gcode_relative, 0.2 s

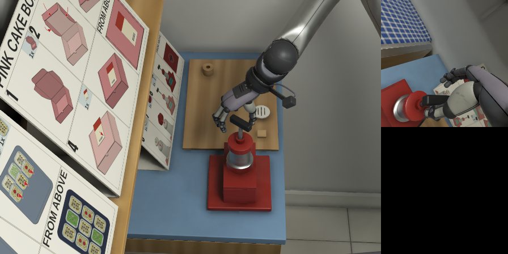R 496 -85 248, 0 0 -100, 99 13 0, 52, tips 13 4 105, 20 70 105, 6 69 105, -9 34 54. Base. Camera 615 860 1352, -1 -65 -76, -100 7 -4

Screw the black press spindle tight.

G91 G1 X-3.8 Y-1.0 Z0.1 A0.0 B0.0 C0.0 S42.7
M100 (thumb) 0.0 5.0 -0.7
M100 (middle) 0.0 -1.1 0.4
M100 (ring) 0.5 0.0 1.6
